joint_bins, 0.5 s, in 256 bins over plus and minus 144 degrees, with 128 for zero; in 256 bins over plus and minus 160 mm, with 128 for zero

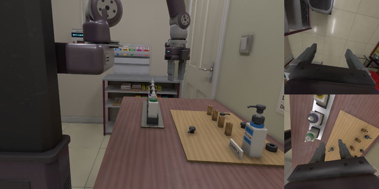R joints 66 7 42 109 1 21 83, 183 -467 199, 1 -2 -100, 49 -87 2, 44. L joints 9 31 -2 112 0 39 -9, 442 246 273, 0 0 -100, 0 100 0, 94. Torso joints 841. Base. Camera -554 -312 310, 97 -2 -25, -1 -100 4

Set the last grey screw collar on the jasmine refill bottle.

143 142 122 111 129 136 96 118 128 128 128 128 128 128 128 255 128 128 128 128
